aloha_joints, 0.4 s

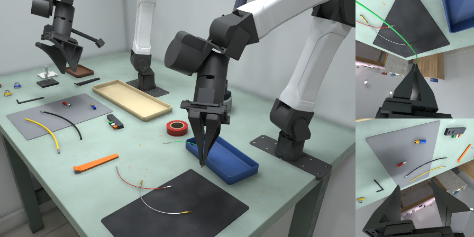R joints -24 -9 115 54 61 -20, 333 -343 924, 46 33 -82, -11 94 32, 75. L joints 22 -16 130 40 125 49, 339 262 895, 55 39 -73, -58 82 0, 3. Camera 701 592 1241, -59 -66 -47, -74 67 0
[0.390, -0.283, 2.263, 0.703, 2.181, 0.859, 0.04, -0.412, -0.159, 2.014, 0.950, 1.063, -0.355, 1.00]

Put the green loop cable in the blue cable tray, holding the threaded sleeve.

[0.576, -0.550, 2.395, 0.958, 2.238, 1.084, 0.00, -0.412, -0.159, 2.014, 0.950, 1.063, -0.355, 1.00]
